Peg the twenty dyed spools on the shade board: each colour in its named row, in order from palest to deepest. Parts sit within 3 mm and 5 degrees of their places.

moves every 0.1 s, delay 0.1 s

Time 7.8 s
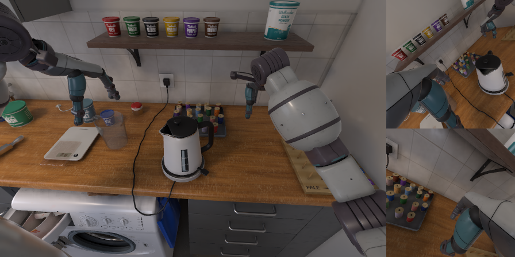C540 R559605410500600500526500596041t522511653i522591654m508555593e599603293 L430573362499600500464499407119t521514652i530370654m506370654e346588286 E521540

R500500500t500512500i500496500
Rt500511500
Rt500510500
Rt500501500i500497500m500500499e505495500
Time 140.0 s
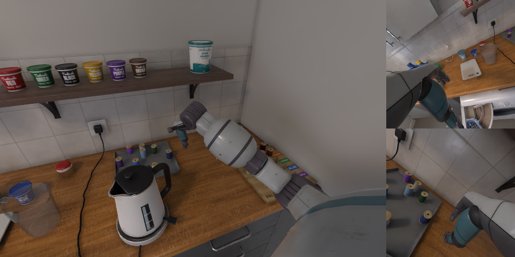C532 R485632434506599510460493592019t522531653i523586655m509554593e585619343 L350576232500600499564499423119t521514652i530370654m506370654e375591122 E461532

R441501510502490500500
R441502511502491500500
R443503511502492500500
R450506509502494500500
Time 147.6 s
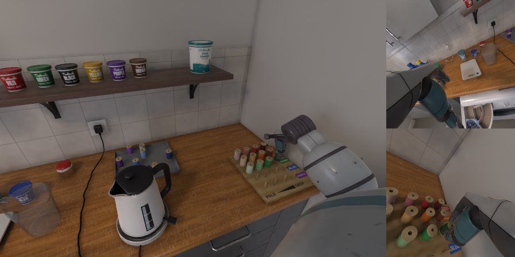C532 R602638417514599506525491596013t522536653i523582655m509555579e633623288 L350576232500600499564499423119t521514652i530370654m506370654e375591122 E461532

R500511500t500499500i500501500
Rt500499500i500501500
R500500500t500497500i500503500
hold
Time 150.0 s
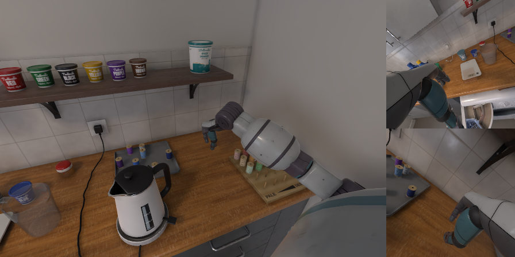C532 R518631430503600508459494591018t521531653i523586655m509554593e613612330 L350576232500600499564499423119t521514652i530370654m506370654e375591122 E461532

R440501510500482503500
R441501509500483503500
R440501509499483503500
R440501510500484503500
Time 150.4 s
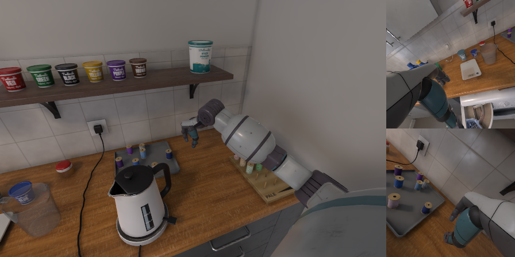C532 R494631434499600508439493579018t521531653i523586655m509554593e598614340 L350576232500600499564499423119t521514652i530370654m506370654e375591122 E461532

R440501510500484503500
R440501510500485503500
R440501510500486503500
R439501509500487502500
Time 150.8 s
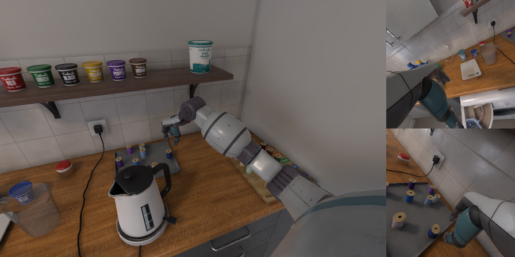C532 R470632438495600506424492564018t521531653i523586655m509554593e579615348 L350576232500600499564499423119t521514652i530370654m506370654e375591122 E461532

R439501509500487502500
R440501509500488502500
R442504509500490502500
R450507508500492501500
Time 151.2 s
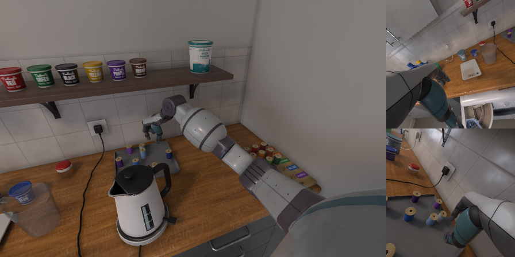C532 R447632441492600504414491550018t521531653i523586655m509554593e557613355 L350576232500600499564499423119t521514652i530370654m506370654e375591122 E461532

R463512506500495501500
R478512503
R491507501
R498501500501500501500
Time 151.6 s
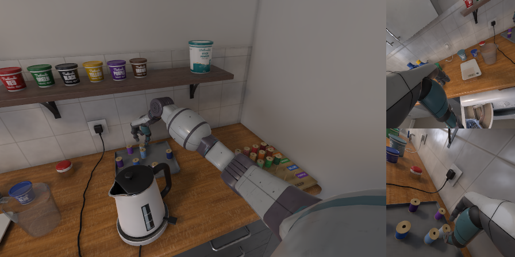C532 R434636443492600503411491545018t521531653i523586655m509554593e542611357 L350577232500600499564499423119t521514652i530370654m506370654e375591122 E461532

hold
hold
hold
hold
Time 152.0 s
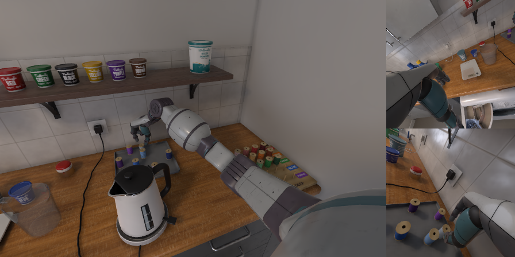C532 R433636443491600503411490545018t521531653i523586655m509554593e541611356 L350576232500600499564499423119t521514652i530370654m506370654e375591122 E461532

R499504501
R498507502
R498513501
R499516501
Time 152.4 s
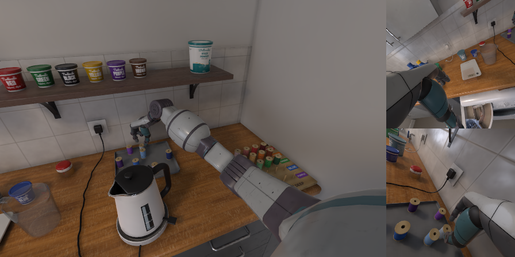C532 R432638444491600503411490545018t521531653i523586655m509554593e541611356 L350576232500600499564499423119t521514652i530370654m506370654e375591122 E461532

R500517500
R500513500
R500507500
hold
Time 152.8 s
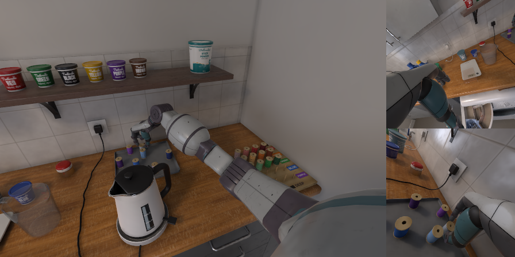C532 R432644444491600503411490545018t521531653i523586655m509554593e540613355 L350576232500600499564499423119t521514652i530370654m506370654e375591122 E461532

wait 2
R500500500t500503500i500496500
Rt500505500i500494500
Ri500494500
Rt500504500i501494500
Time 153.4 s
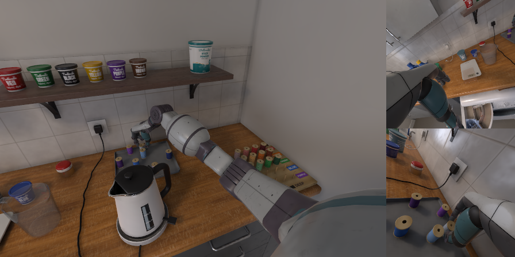C532 R432645444491600503411490545014t521534653i523582655m509554593e540613355 L350576232500600499564499423119t521514652i530370654m506370654e375591122 E461532

Rt500502499i500496499m500500499
R500497500t501506498i501493498m500500497
R500483500t501510497i501490497m500499496
R501467500t501511497m500499496
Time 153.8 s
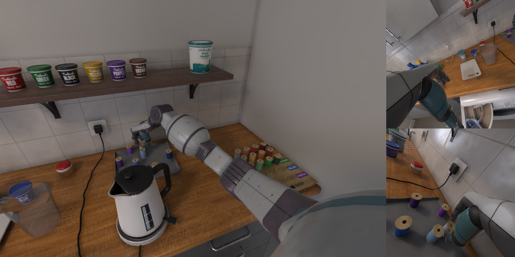C532 R432644444491600503411490545013t521534653i523580655m509554592e540613355 L350576232500600499564499423119t521514652i530370654m506370654e375591122 E461532

R503461499t501511498i501490498m500500496
R508469497m500500496
R522482491m500500496
R536491487500501500500
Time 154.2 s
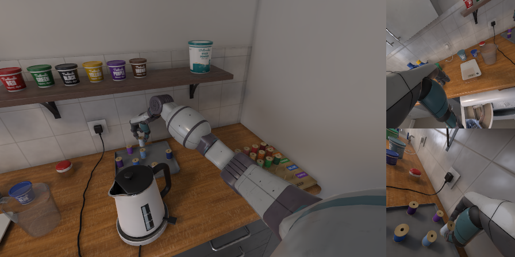C532 R434631443491600504411490545012t521535653i523580655m509554587e542610357 L350576232500600499564499423119t521514652i530370654m506370654e375591122 E461532

R549498483m500500496
R554499480499501500500
R557499479499501500500m500500496
R556500478
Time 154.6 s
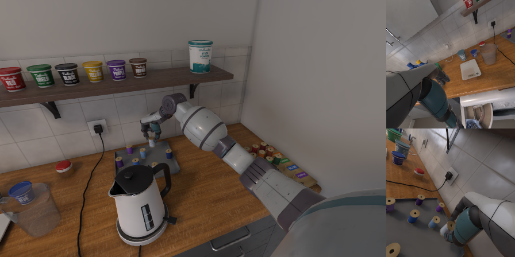C532 R451629437491599504412490546012t521535653i523580655m509554583e560613354 L350576232500600499564499423119t521514652i530370654m506370654e375591122 E461532

R556501478499501500500m500501498
R556500479
R556501479499501500500
R556500479i502490497m500502499
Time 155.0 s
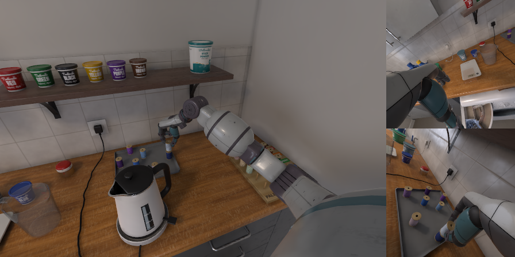C532 R474628428491599505412489547012t521535653i523580655m509554580e584614347 L350576232500600499564500423119t521514652i530370654m506370654e375591122 E461532

R557501478498501499500e555491475
R557500479499501499500e553489473
R555501479499502500500e549491470
R554499480e536505465
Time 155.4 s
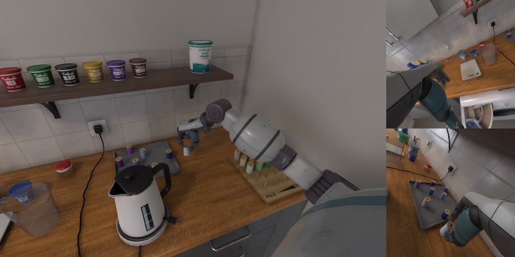C532 R496628419491599505413490549013t521535653i524580655m509556579e607611337 L350576232500600499564500423119t521514652i530370654m506370654e375591122 E461532

R554500480e529512462
R556501480499501499500e529510461
R556501479499502499500e530505460
R557501479e527506459
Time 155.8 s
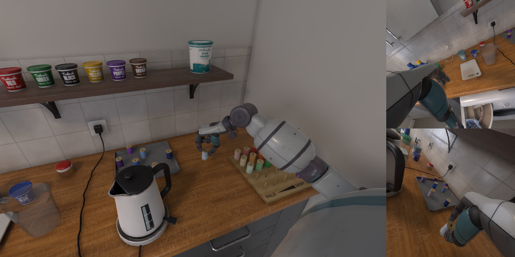C532 R518628411490599505414489550013t521535653i524580655m509556579e621614321 L350576232500600499564500423119t521514652i530370654m506370654e375591122 E461532

R557499479499501499500e523506459
R557501479e519508459
R556500479499502499500
R556501480
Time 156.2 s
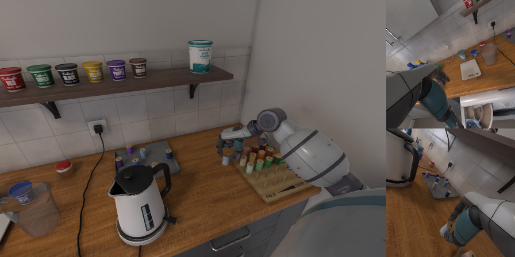C532 R543628402490599505415489552013t521535653i524580655m509556579e632619299 L350576232500600499564500423119t521514652i530370654m506370654e375591122 E461532

R556501480
R554501481
R545504484499501499500t503511497
R533506488
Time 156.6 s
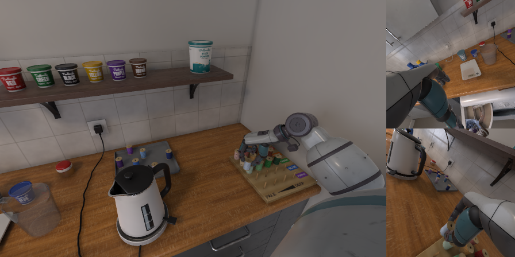C532 R562628394490599505416489553013t521535653i524580655m509556579e635621288 L350576232500600499564500423119t521514652i530370654m506370654e375591122 E461532

R518506493
R507503498
hold
hold
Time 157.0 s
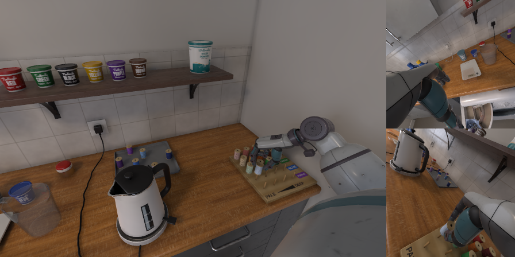C532 R571629391490599505416489553013t522535653i524580655m509556579e636622281 L350576232500600499564499423119t521514652i530370654m506370654e375591122 E461532

hold
R500502500
R500503500
R500506500
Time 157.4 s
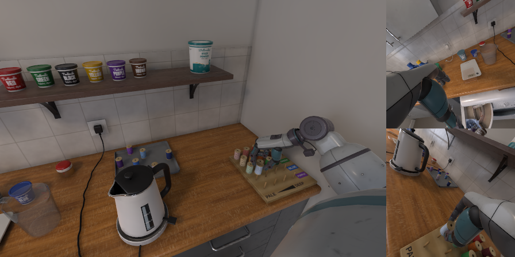C532 R571630391491599505416490554013t522535653i524580655m509556579e636622281 L350576232500600499564499423119t521514652i530370654m506370654e375591122 E461532

R500507500
hold
hold
R500500500
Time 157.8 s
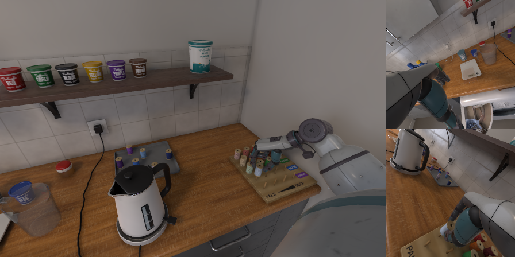C532 R571632391491599505416490554013t522535653i524580655m509556579e636623281 L350576232500600499564499423119t521514652i530370654m506370654e375591122 E461532

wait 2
R500511500t500505499i500495499
R500521500t500501500i500499500
R500525500t500499500i500501500
R500519500
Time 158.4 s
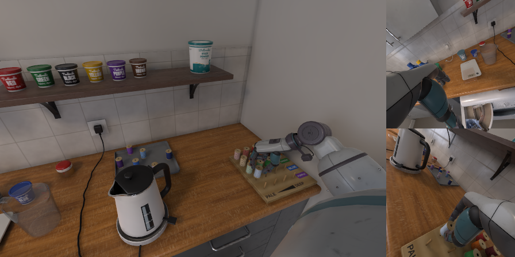C532 R571636391491599504416490553014t522534653i523580655m509556579e635624279 L350576232500600499564499423119t521514652i530370654m506370654e375591122 E461532

R500511500t500499500i500501500
R500504500t500499500i500501500
Rt501497500i500503500
hold
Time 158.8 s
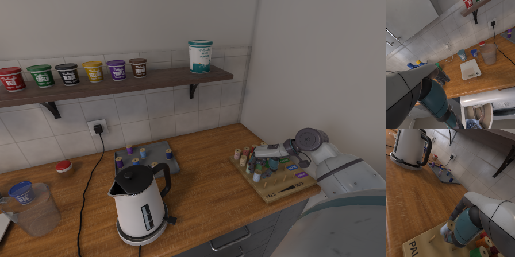C532 R571641391491599505416490554016t522533653i523582655m509556579e634625277 L350576232500600499564499423119t521514652i530370654m506370654e375591122 E461532

Rt500499500m500499503
R500492500i499501500m500498508
R499477500m500498509
R490469503t499500500m500499509
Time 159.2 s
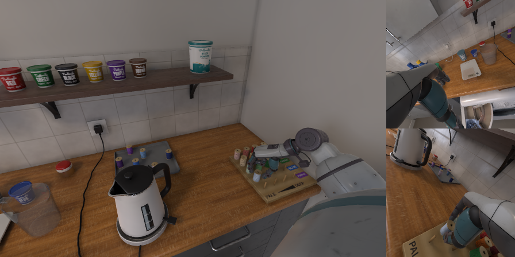C532 R571641391491599505416490554019t523531653i523585655m509555582e634625278 L350576232500600499564499423119t521514652i530370654m506370654e375591122 E461532

R476473507m500500503
R461484512m499500503
R451493516m499500503
R446499517
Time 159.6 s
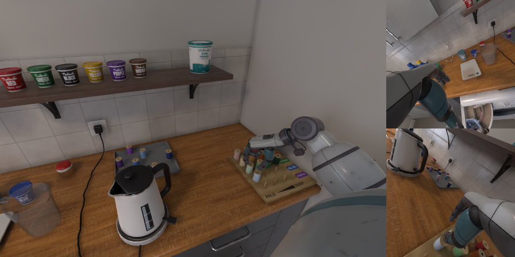C532 R562630394491599505416490554018t522531653i523585655m509554589e635621287 L350576232500600499564499423119t521514652i530370654m506370654e375591122 E461532

R445501517m500501502
R445501517
R445502517
R444502517e479496538
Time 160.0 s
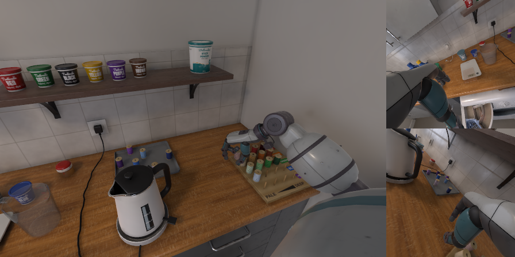C532 R541630401492600504416491554019t522531653i523585655m508554592e631618302 L350576232500600499564499423119t521514652i530370654m506370654e375591122 E461532

R444502517e476497538
R444501517e473498538
R444501517e469500537
R443500517e463504535
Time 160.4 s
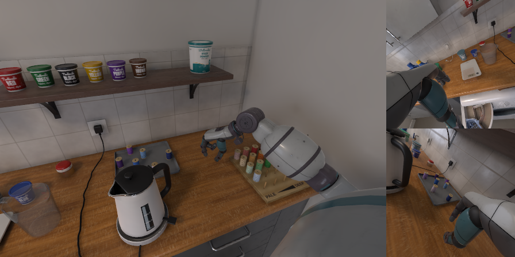C532 R516631408492600504416491554019t522531653i523585655m508554592e619615322 L350576232500600499564499423119t521514652i530370654m506370654e375591122 E461532

R444500518e458507532
R444502517e454510529
R443502517
R443502517
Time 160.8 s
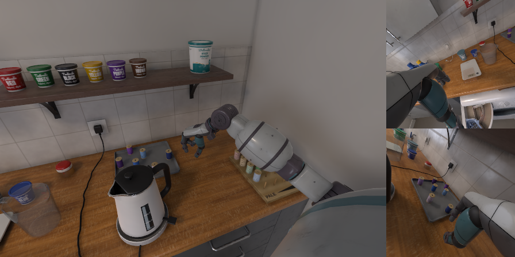C532 R496631414492600504416491554019t522531653i523585655m508554592e606617332 L350576232500600499564499423119t521514652i530370654m506370654e375591122 E461532

R444501518
R444501517
R443501517
R443501517
